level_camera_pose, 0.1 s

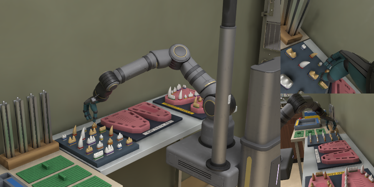R -205 705 1618, 0 100 0, -71 0 71, 24, tips 13 21 105, 18 58 105, 3 57 105. Base. Camera 1605, 0 34 94, 100 0 0
R449676655500600500429500571024t500500500i500500500m500500500 B500500500

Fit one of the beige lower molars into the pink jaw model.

R449677655m500499500
